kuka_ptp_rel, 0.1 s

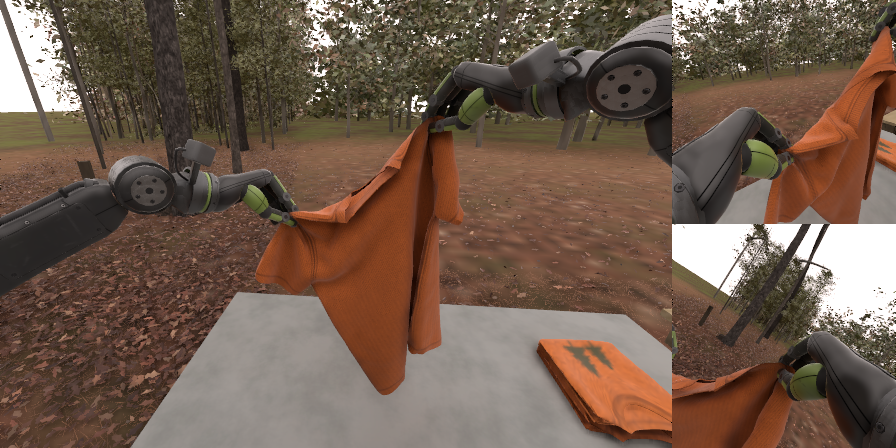R joints 108 40 -61 89 73 -54 30, 583 -100 589, 58 41 -70, 62 33 71, 0, tips 18 53 119, 22 61 127, 3 51 124, -13 49 122, -27 52 109. L joints 103 53 -79 94 98 -40 37, 580 126 442, 20 -66 -72, -89 19 -42, 0, tips 15 -41 124, 22 -51 126, 3 -47 125, -13 -47 122, -27 -49 109. Torso joints 397. Base. Head 5 22. Camera 116 9 624, 92 8 -38, 9 -100 0

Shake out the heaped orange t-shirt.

R: PTP_REL {A1 0.39, A2 0.40, A3 -0.28, A4 0.90, A5 -1.42, A6 -1.27, A7 2.25}
L: PTP_REL {A1 1.91, A2 -0.16, A3 -0.58, A4 1.09, A5 -3.83, A6 -0.95, A7 3.24}
